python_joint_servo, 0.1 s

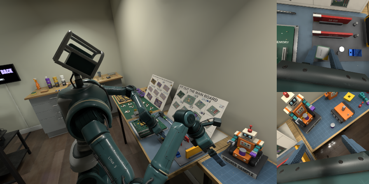R joints 24 51 -2 111 -144 97 37, 497 -443 184, 52 -24 -82, -41 -91 1, 110. L joints 77 -4 -103 89 -136 78 93, 445 -123 48, 52 -9 -85, -17 -99 0, 39. Torso joints 441. Base. Camera 110 -732 643, 29 89 -36, 92 -36 -13
right.servo_j([0.410, 0.892, -0.035, 1.944, -2.505, 1.701, 0.638])
right.gripper.move(0.110)
left.servo_j([1.342, -0.066, -1.800, 1.561, -2.370, 1.359, 1.632])
left.gripper.move(0.039)
torso.move(0.441)
base.move(0.000, 0.000, 0.000)

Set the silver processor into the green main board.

left.servo_j([1.378, 0.050, -1.813, 1.699, -2.369, 1.273, 1.512])
left.gripper.move(0.000)
